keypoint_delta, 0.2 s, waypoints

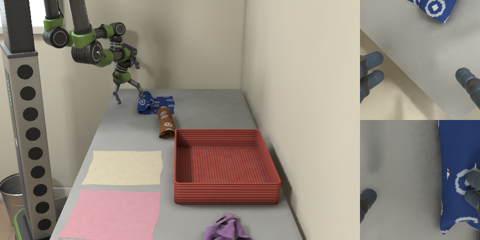R -251 740 2157, 31 95 2, 95 -31 4, 101, tips 0 -59 145, 12 59 146, -12 59 146. L -271 662 2370, 53 85 0, -75 47 -46, 82, tips 0 50 146, 12 -49 147, -12 -49 147. Base. Camera 1587, 0 37 93, 100 0 0

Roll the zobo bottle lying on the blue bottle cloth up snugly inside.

R510503499503497500495501500t500500500i500498500m500498500 L500500500497503498504498502t500500500i500500500m500500500 B500500500
